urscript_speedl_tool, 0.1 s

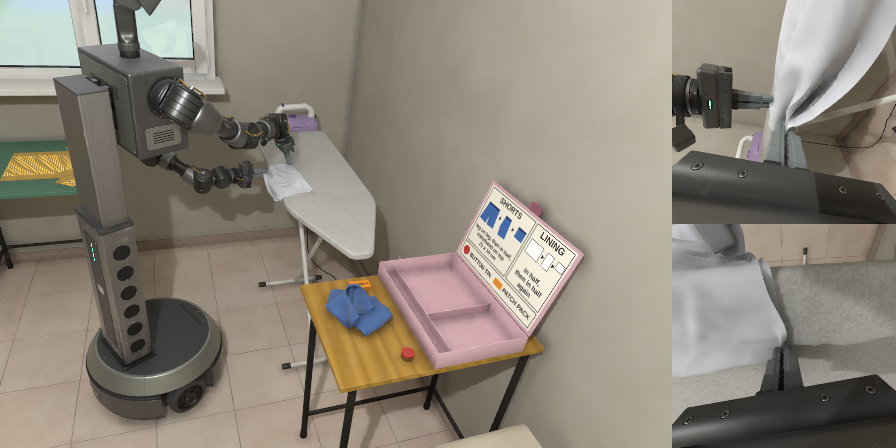R -126 953 2028, 27 95 15, -47 0 89, 3. L -228 978 1952, 81 10 58, -8 99 -6, 2. Base. Camera 1049, 5 53 85, 100 -9 0

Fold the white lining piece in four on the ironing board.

speedl(in_tool([0.003, -0.002, -0.012, 0.00, 0.00, 0.00]), a=5) # right
rq_move(243) # right
speedl(in_tool([0.005, -0.008, -0.016, 0.00, 0.00, 0.00]), a=5) # left
rq_move(255) # left
set_base([0.000, 0.000, 0.00])
